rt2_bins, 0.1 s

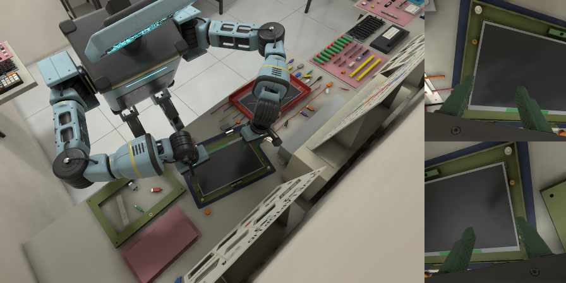R 523 -17 70, 3 17 -99, -15 -97 -17, 60. L 560 198 70, -3 -18 -98, -15 -97 18, 60. Base. Camera 880 -167 907, -44 27 -86, 57 82 -4

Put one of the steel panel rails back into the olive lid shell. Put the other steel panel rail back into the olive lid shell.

0 127 125 128 127 128 128 117 128 129 128 129 128 130 116 128 128 128
